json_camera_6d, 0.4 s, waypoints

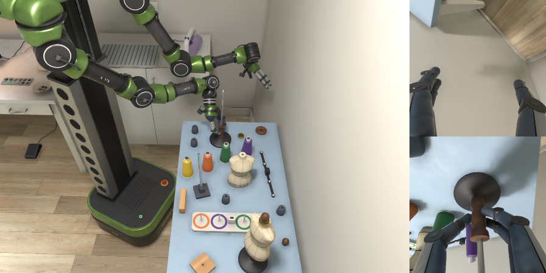R 76 -32 1559, 38 74 55, 42 -67 62, 15, tips 0 -17 144, 12 15 145, -12 16 146. L 293 -303 1720, 47 58 67, -51 -44 74, 126, tips 0 75 145, 12 -74 147, -12 -74 147. Base. Camera 1977, 0 -68 -74
{"right": {"position": [0.076, -0.032, 1.559], "rotation": [-0.826, 0.002, 0.563, 0.418, -0.668, 0.616], "gripper": 0.015, "thumb": [0.000, -0.017, 0.144], "index": [0.012, 0.015, 0.145], "middle": [-0.012, 0.016, 0.146]}, "left": {"position": [0.293, -0.303, 1.720], "rotation": [-0.724, 0.684, -0.087, -0.509, -0.444, 0.738], "gripper": 0.126, "thumb": [0.000, 0.075, 0.145], "index": [0.012, -0.074, 0.147], "middle": [-0.012, -0.074, 0.147]}, "base": [0.000, 0.000, 0.000]}

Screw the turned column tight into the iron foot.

{"right": {"position": [0.077, -0.033, 1.557], "rotation": [-0.783, -0.055, 0.620, 0.510, -0.626, 0.590], "gripper": 0.000, "thumb": [0.000, 0.002, 0.136], "index": [0.012, 0.003, 0.140], "middle": [-0.012, 0.001, 0.140]}, "left": {"position": [0.292, -0.303, 1.720], "rotation": [-0.724, 0.684, -0.087, -0.508, -0.444, 0.738], "gripper": 0.126, "thumb": [0.000, 0.075, 0.145], "index": [0.012, -0.074, 0.147], "middle": [-0.012, -0.074, 0.147]}, "base": [0.000, 0.000, 0.000]}
